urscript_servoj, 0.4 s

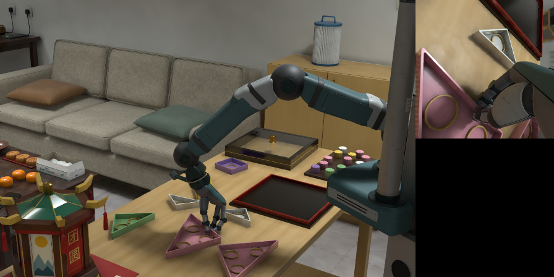R joints -53 61 74 71 139, 367 422 20, -28 28 -92, -8 -96 -27, 0, tips 15 41 125, 21 55 126, 4 55 125. Torso joints 618. Base. Camera -934 1204 834, 81 -48 -33, -51 -86 1
servoj([-0.9218, 1.0701, 1.2888, 1.2407, 2.4344])
rq_move(255)
set_thumb([0.015, 0.041, 0.125])
set_index([0.021, 0.055, 0.126])
set_middle([0.004, 0.055, 0.125])
set_torso([0.618])
set_base([0.000, 0.000, 0.0000])

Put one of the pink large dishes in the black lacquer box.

servoj([-0.9207, 1.0397, 1.3032, 1.2558, 2.4334])
rq_move(253)
set_thumb([0.017, 0.062, 0.116])
set_index([0.020, 0.042, 0.120])
set_middle([0.004, 0.048, 0.122])
set_base([0.000, 0.000, 0.0002])
